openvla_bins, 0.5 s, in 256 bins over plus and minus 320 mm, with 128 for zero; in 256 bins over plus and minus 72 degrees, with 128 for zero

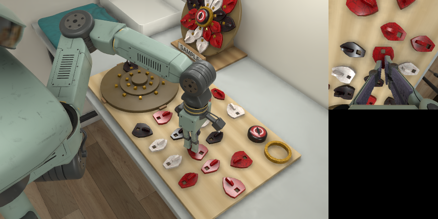R 84 100 951, 1 71 70, -58 58 -57, 7. Base. Camera 787, -2 -71 -71

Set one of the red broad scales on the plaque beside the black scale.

120 110 123 128 127 127 8 128 128 128
